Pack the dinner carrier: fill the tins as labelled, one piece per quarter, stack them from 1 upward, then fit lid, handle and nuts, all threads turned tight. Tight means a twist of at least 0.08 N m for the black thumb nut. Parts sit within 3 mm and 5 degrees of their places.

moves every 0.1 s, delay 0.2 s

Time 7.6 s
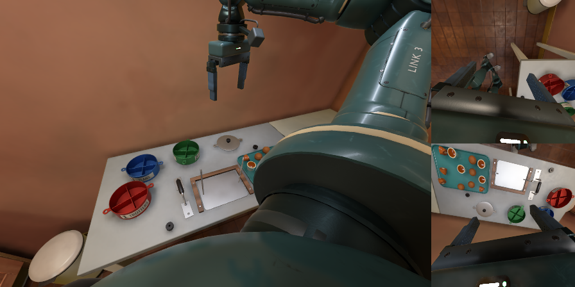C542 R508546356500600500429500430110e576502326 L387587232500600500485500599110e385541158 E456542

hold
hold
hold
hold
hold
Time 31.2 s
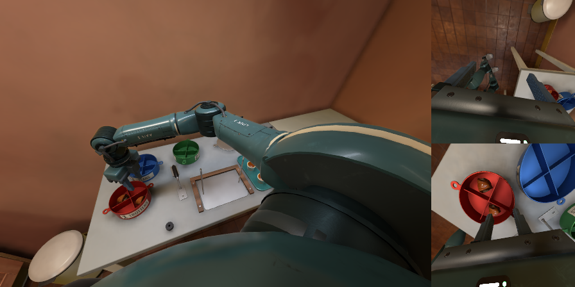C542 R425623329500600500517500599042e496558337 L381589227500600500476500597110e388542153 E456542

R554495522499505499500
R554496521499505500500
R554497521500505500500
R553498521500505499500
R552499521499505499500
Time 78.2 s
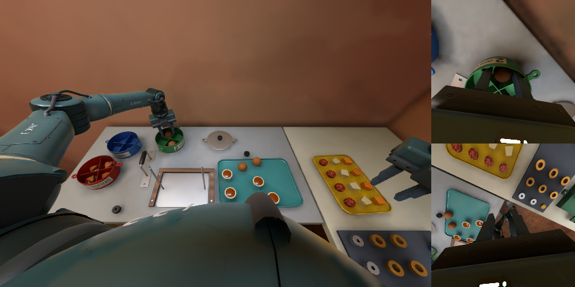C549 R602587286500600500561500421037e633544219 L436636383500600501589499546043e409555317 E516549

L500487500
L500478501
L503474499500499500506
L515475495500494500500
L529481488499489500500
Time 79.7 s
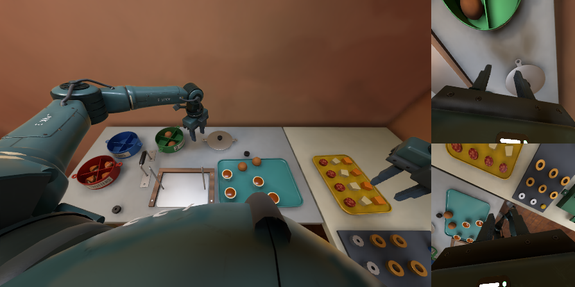C549 R602587286500600500561500421037e633544219 L480624367500600501555499584049e422551323 E516549

L551502481500484499500
L552502480500483500500
L551502481500483500500
L552502481500484499500
L551502481500484499500
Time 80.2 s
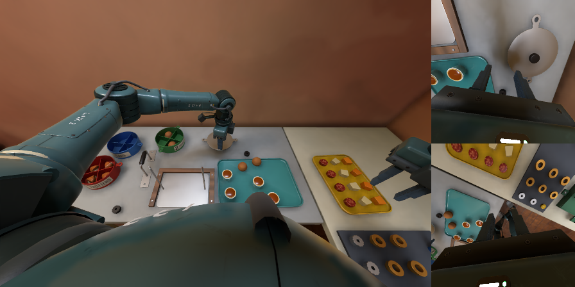C549 R602587286500600500561500421037e633544219 L508626356500600501527499596049e441554326 E516549

L551502481500484500500
L551501481500484500500
L549503481500484499500
L535510487500487499500
L519516493501491500500
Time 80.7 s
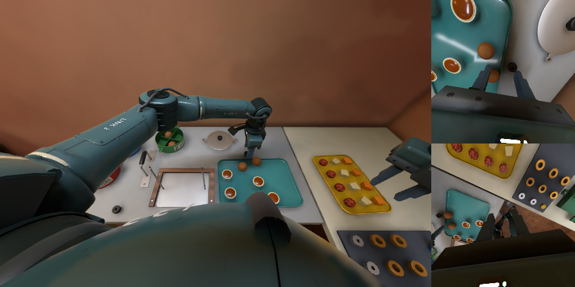C549 R602587286500600500561500421037e633544219 L536627346500600500497500600049e467557323 E516549

L507512498501495500500
hold
L500500500
hold
L500501500
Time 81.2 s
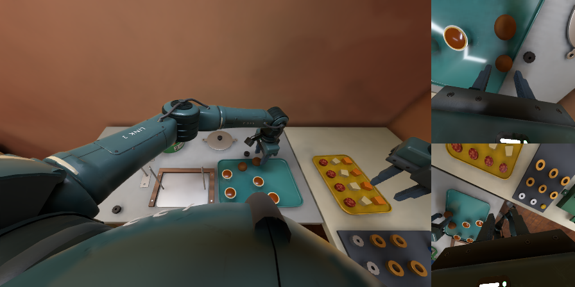C549 R602587286500600500561500421037e633544219 L546632342500600501482499598049e477560318 E516549

L499507501
L499513500499501500500
L500515500
L500513499
L500508499
hold
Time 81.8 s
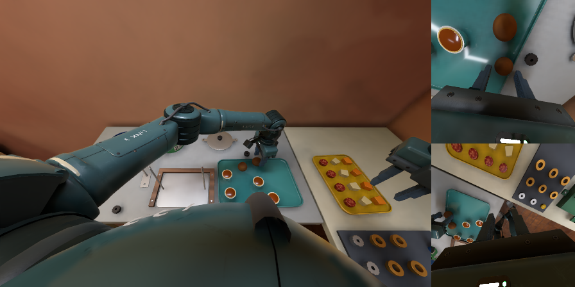C549 R602587286500600500561500421037e633544219 L546636342500600500482500598049e478562317 E516549

hold
L500500501501500500497
L500500501500500500496
hold
hold
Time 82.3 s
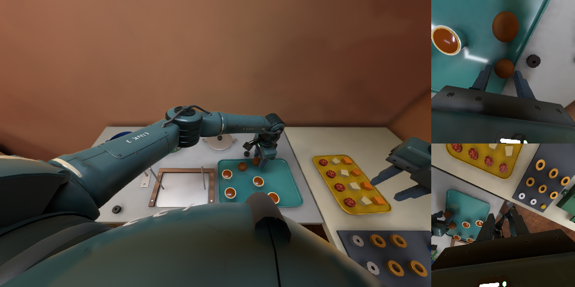C549 R602587286500600500561500421037e633544219 L546638342500600500483500598049e479563316 E516549

hold
hold
L500500500500500500497
hold
L500500500501500500497
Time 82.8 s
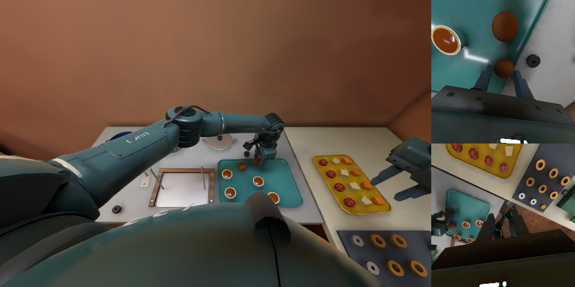C549 R602587286500600500561500421037e633544219 L546638342500600500483500598042e479563316 E516549

hold
hold
hold
L500486500
L498472501
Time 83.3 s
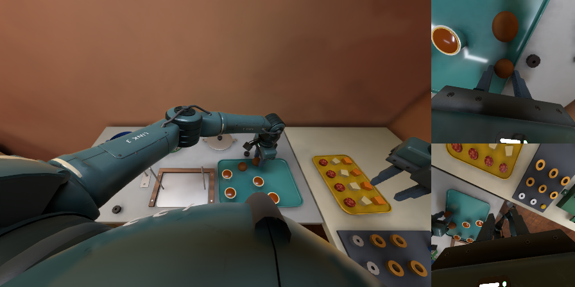C549 R602587286500600500561500421037e633544219 L546638342500600501483500598040e479563316 E516549

L489468504500498500500
L477475509499497500500
L464485514499496500500
L455494517500496500500
L451498518500496500500
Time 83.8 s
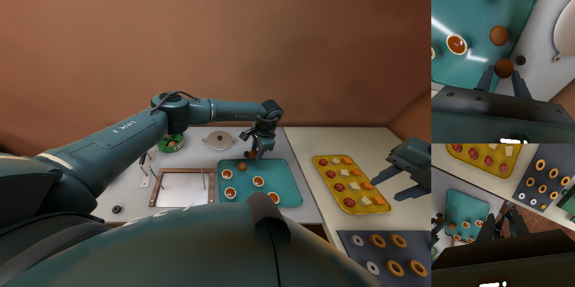C549 R602587286500600500561500421037e633544219 L540625345501600500480500598040e471557321 E516549

L450498519500495500500
L452498519499495500500
L451498519500496500500
L452498519500496501500
L451498519500496501500
